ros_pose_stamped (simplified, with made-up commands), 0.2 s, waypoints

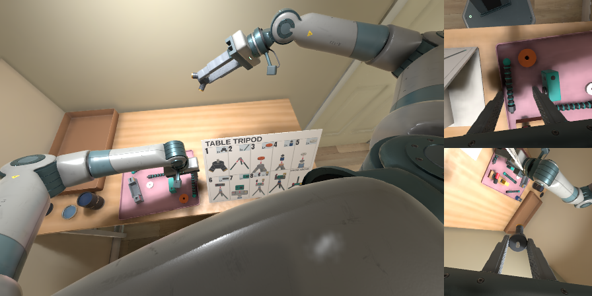R 579 -175 1221, 31 76 -58, -25 65 72, 40. L 423 7 838, 0 0 -100, 20 98 0, 66. Base. Camera 116 -29 1611, 45 -19 -87, -40 -92 0
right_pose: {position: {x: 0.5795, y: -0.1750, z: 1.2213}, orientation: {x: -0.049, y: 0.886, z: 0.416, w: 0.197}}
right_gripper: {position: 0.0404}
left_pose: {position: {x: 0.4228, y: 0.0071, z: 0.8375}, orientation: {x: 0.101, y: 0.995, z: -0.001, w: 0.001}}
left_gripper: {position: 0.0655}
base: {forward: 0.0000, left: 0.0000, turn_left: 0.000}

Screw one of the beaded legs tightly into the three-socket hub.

right_pose: {position: {x: 0.5794, y: -0.1751, z: 1.2216}, orientation: {x: -0.049, y: 0.886, z: 0.417, w: 0.197}}
right_gripper: {position: 0.0309}
left_pose: {position: {x: 0.4220, y: 0.0071, z: 0.8287}, orientation: {x: 0.101, y: 0.995, z: -0.001, w: 0.001}}
base: {forward: 0.0002, left: 0.0000, turn_left: 0.000}
